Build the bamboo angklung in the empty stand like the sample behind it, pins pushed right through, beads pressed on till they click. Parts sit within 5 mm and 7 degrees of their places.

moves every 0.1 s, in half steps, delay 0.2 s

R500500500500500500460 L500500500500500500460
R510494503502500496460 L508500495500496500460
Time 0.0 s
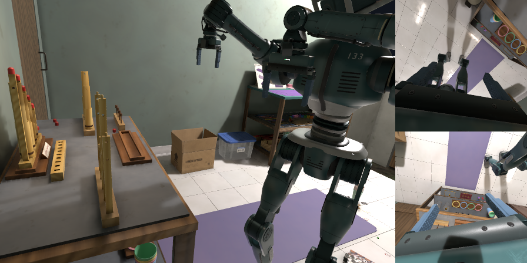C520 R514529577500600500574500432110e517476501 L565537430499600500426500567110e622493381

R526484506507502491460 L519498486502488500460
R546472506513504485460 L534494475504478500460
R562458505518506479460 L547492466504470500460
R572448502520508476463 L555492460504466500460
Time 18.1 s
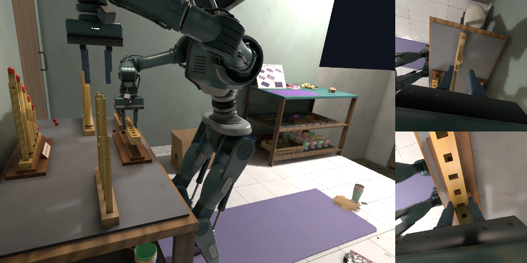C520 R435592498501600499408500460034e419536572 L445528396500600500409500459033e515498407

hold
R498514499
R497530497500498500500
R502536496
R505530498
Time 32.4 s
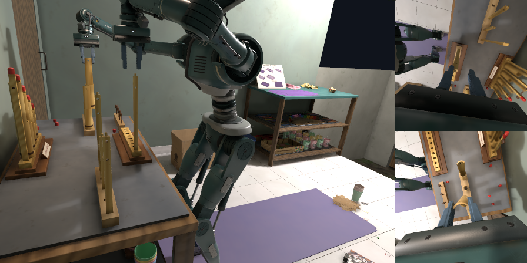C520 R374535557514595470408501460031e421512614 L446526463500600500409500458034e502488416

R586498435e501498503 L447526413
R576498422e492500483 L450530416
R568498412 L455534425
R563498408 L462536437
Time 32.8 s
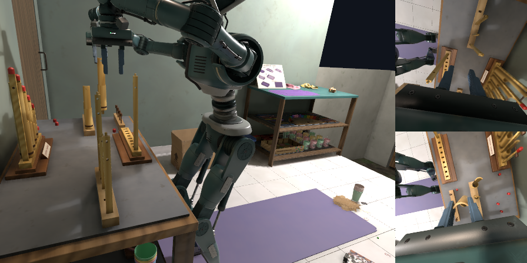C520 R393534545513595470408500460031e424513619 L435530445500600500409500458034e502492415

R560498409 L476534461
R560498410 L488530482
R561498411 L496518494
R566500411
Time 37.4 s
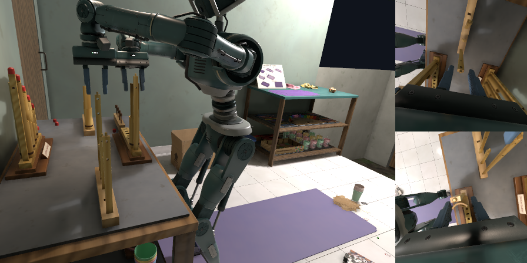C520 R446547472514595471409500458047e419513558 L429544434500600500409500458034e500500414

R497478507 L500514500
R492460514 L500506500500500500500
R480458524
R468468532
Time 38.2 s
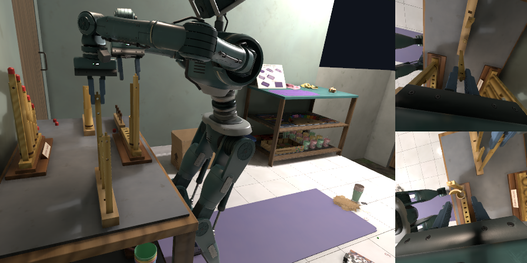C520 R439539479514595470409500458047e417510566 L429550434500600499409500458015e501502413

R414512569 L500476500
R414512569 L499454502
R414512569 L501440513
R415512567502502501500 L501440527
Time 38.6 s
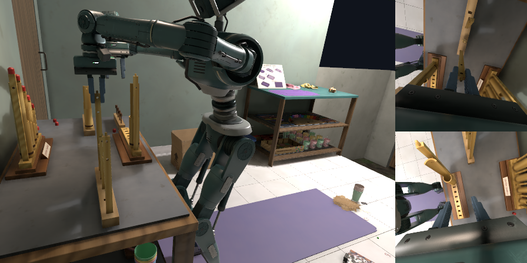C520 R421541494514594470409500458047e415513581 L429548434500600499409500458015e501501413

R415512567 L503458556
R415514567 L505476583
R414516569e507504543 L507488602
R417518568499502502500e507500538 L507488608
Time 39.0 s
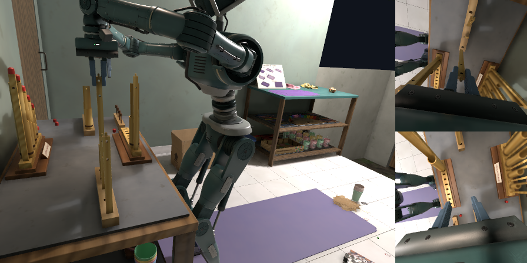C520 R403543508514595471409501459047e416515593 L429537440500600499409499458015e499496415

R425524561 L508488611
R439532549 L510490610500498500500
R459534532500500500500 L519492600
R479530517 L530494590
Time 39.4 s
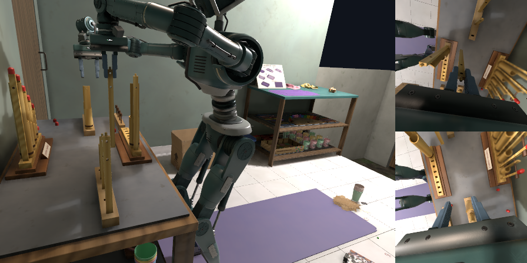C520 R386547523513595470408500460047e417516600 L430534463500600499409499458015e492493422

R493516506 L541504564e495488511
L549514537e509494495
R501500498 L541518507
L526516490
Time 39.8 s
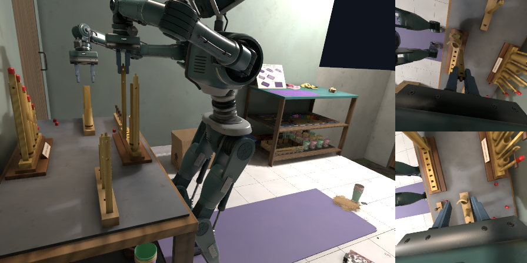C520 R381553528514595470409501460047e417518602 L436534482499600499410499457015e487490427

L512510488
L502504495
hold
hold
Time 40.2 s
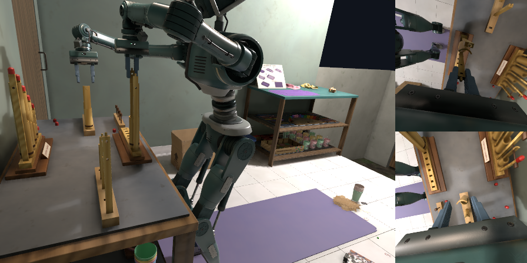C520 R381553528513595471408500460047e417519602 L443537482499600499410499457015e490490424

L500500500
L502502501
L501506503
L502508501
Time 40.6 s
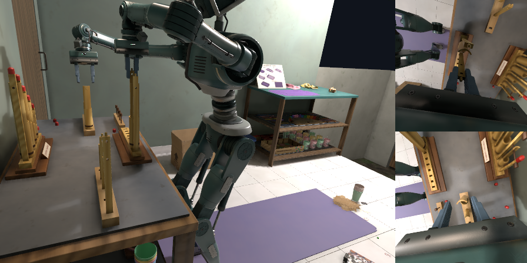C520 R381553528513595471408501460047e417519602 L442537482500600499410499457015e490491424

L502510501
L500510500
L500510500
L500510500
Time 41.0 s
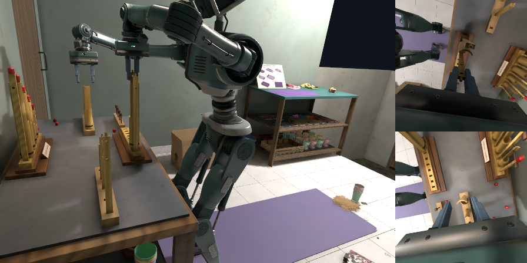C520 R381553528513595471408501460047e417519602 L443539482500600499410499457015e490491424

L500512500
L500512500
L500510500501502498500
L501510498
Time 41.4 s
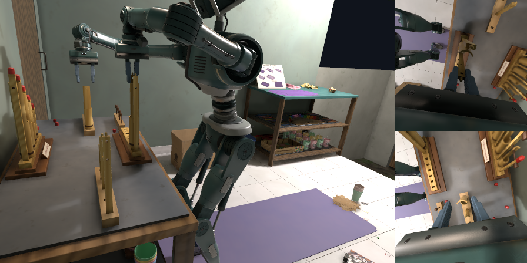C520 R381553528513595471408501460047e417519602 L443541482499600499410499457015e490492424

L501510498503502499500
L501510498
L500510500
L500512500501502498500
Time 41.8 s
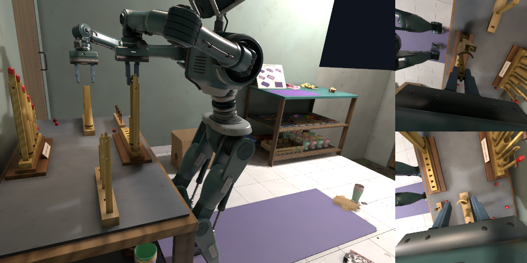C520 R381553528513595471408501460047e417519602 L443543481500600500409500459015e490494423

L500512500
L502510501
L502508501
L502506501
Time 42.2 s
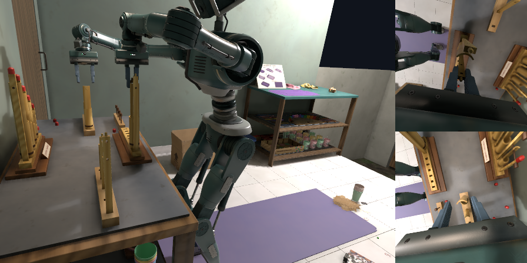C520 R381553528514595471408501460047e417519602 L442546481500600500409500459015e490495423

hold
L500500500
hold
R500504500 L500500500500500500516
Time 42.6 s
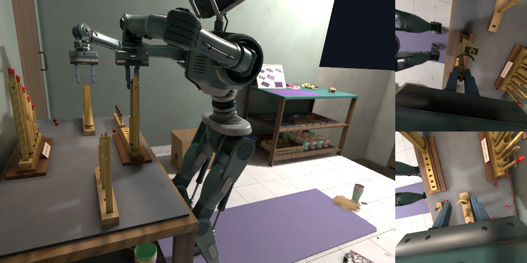C520 R381553528513595471408501460047e417519602 L443547481500600500409500459015e490496422

R500520500
R501540498
R501546498
R500540500
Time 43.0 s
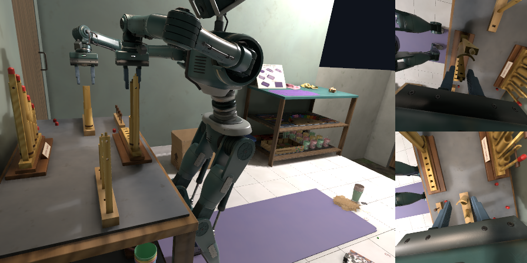C520 R381556528513595471408501460047e417519602 L443547481500600500409500459031e490496422

R500524500
hold
R500500500
R500500500500500500460
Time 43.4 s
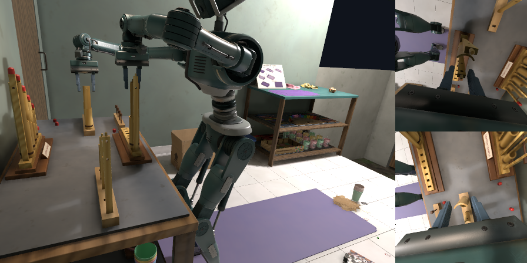C520 R381563527514595471409501460047e418523603 L443547481500600500409500459031e490496422

R500500500500500500460
R500500500500500500460
R500500500500500500467
hold
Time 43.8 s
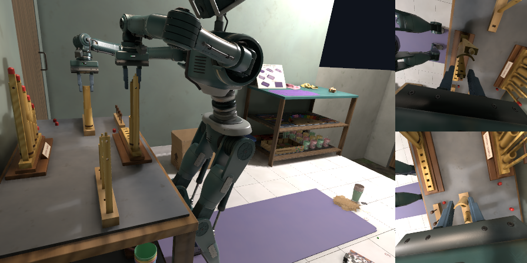C520 R381563527513595471409500460029e418523603 L443547481500600500409500459031e490496422

hold
R500496500 L500496500
R500476500 L500478500
R503456499 L501454498500500500503
R511454494 L503434488
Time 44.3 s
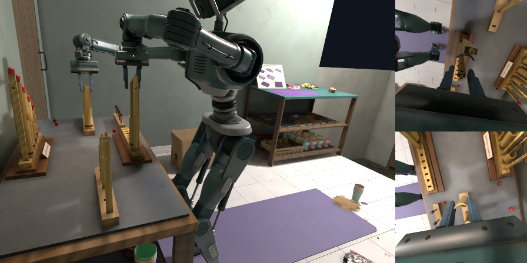C520 R381563527514595471409501460027e418523603 L443546481500600500409500459031e490496422

R526462485 L504426471
R551474468 L507428446
R572480456 L510440423e547480473
R587484447 L509466406
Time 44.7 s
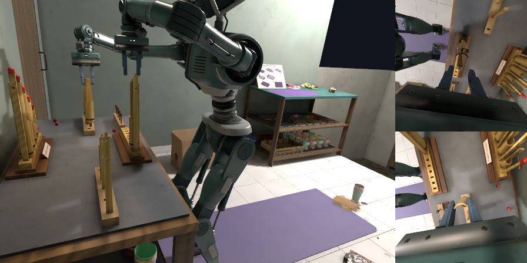C520 R385554525513595471408500460027e418519602 L443532477500600500409500459034e492491422

R592484445 L506494398
R593486443501500498500 L505514395
R594486441 L506522393498498499500
R594486441 L506524393
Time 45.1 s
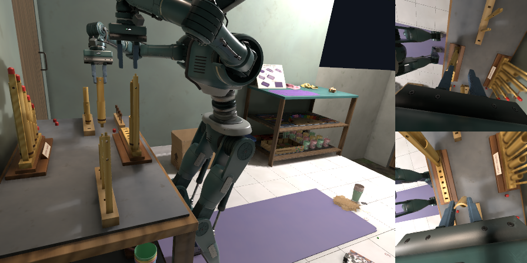C520 R403550514513595470408500460027e417519600 L445526457500600501409500459034e503490415

R594486441 L505524395
R592490440e496484446 L507526396e545518478
R588494441 L507528396
R574504447 L510528395
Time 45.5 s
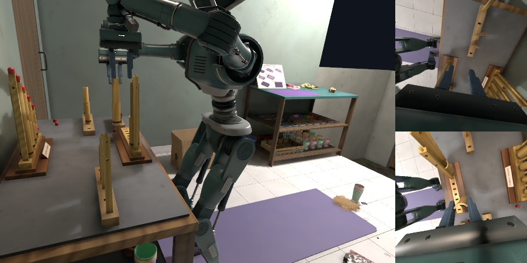C520 R423548501513595471408500460027e415517590 L446531434500600500409500459034e513496408

R558514454 L511530397
R539518462 L511532397
R523516469 L511532397500498500500
R508510482 L512532398
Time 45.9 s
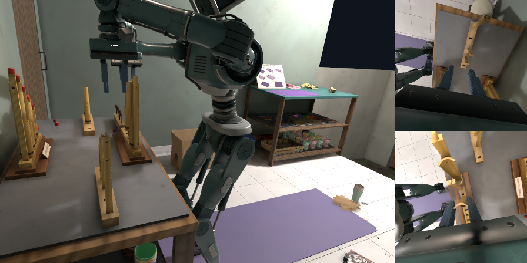C520 R437549490513595471408500460027e415515578 L449538412500600500409500459034e521500405

L513534401
L514530410497500501500
L510526423
L507526450
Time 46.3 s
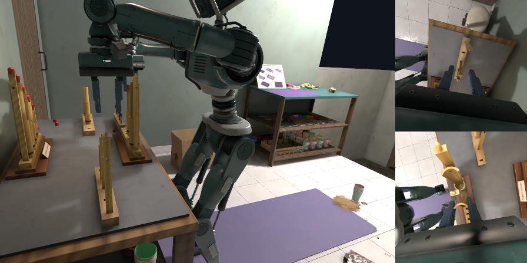C520 R439551486513595470408500460027e416516574 L452545390501600500409501458034e524504404

L502526475
L500516491
hold
hold
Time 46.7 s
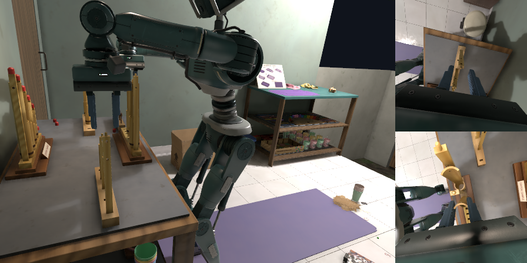C520 R439551486513595470408500460027e416516574 L453550381500600500409500458034e524506403

R501500498
R502502496
R504504495
R504504495
R501504498
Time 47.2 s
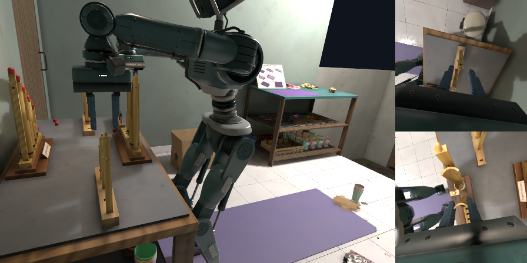C520 R439551486513595470408500460027e416516574 L453550381500600499409500458034e524507403

R500504500
R500506500
R500508500
R500510500
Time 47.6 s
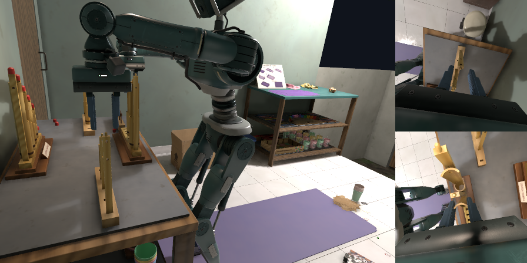C520 R440552486513595470408500460027e416517573 L453550381500600499409500458034e524507403

R500512500
R500512500
R502510501
R502510501
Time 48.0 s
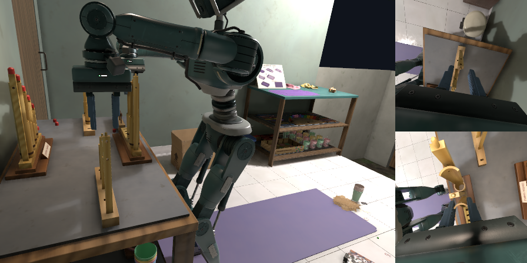C520 R440554486513595470408500460027e416518573 L453550381500600499409500458034e524507403

R502510501
R501510503
R499512502
R500512500
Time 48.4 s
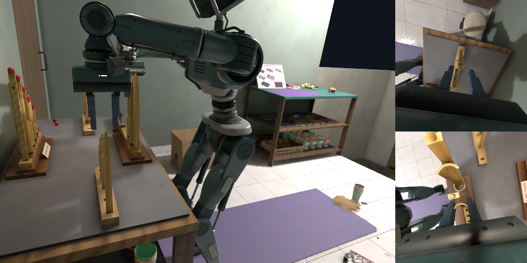C520 R440556486513595470408500460027e416519574 L453550381500600499409500458034e524507403

hold
hold
hold
R500500500497500501516 L502514501500498500500
